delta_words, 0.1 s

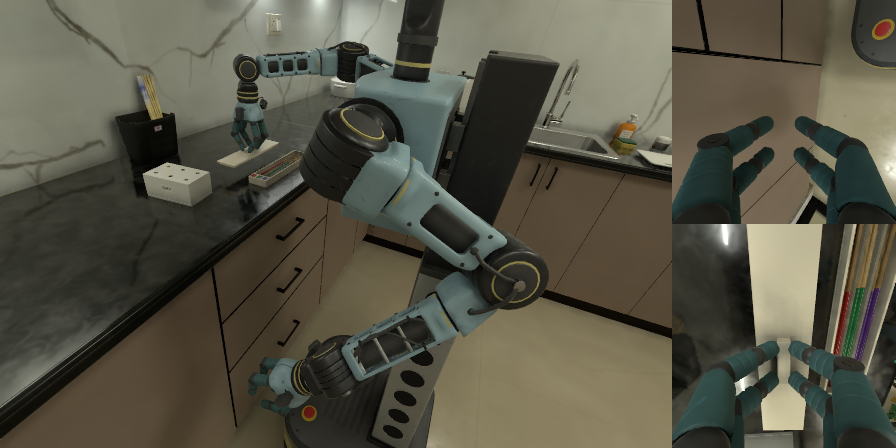R -235 356 975, 0 100 0, 93 0 -37, 7, tips 19 -12 130, 19 12 130, -19 11 131, -19 -12 130. L -88 655 378, -58 77 26, 71 64 -30, 20, tips 19 18 131, 19 -18 131, -19 -18 131, -19 18 131. Base. Camera 1283, 5 53 84, 100 -9 0

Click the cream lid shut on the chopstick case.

R right 63 up 11 away 1 cw 1 close 7t500521488i500467479m500466477r500534478 L right 0 tipaway 0 open 1t500500500i500500500m500500500r500500500 B500500500
